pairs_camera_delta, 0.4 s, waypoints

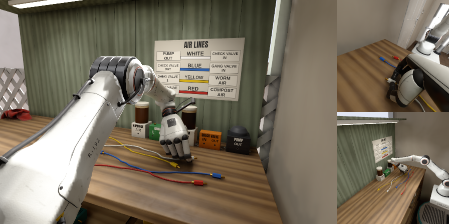R 83 192 704, 33 93 16, -6 19 -98, 0, tips 24 50 154, 27 79 156, 10 64 89, -14 60 79, -31 59 72. Base. Camera 329, 4 -98 -19

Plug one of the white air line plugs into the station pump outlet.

position x=+20 y=-45 z=-17 rotation rx=+0.4 ry=-13.7 rz=-1.9 thumb thumb_x=+2 thumb_y=+15 thumb_z=-7 index index_x=+2 index_y=-14 index_z=-8 middle middle_x=+0 middle_y=+0 middle_z=+0 ring ring_x=+0 ring_y=+0 ring_z=+0 little little_x=+1 little_y=+0 little_z=+0 | base forward=+0 left=+0 turn_left=+0.0
